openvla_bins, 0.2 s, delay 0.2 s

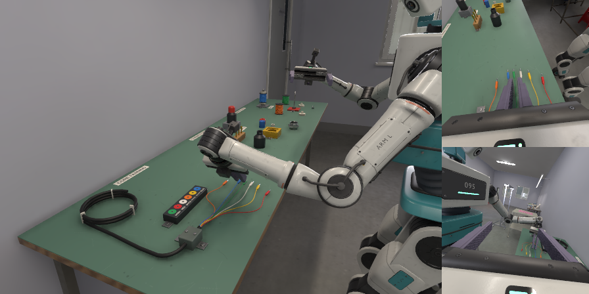R 340 -251 1038, -25 42 -88, -97 -14 21, 128. L 63 99 900, 32 43 84, 90 14 -41, 13. Base. Camera 467, -2 -93 -36

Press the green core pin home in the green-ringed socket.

128 128 128 128 128 128 255 132 130 140 128 128 128 26 128 128 128
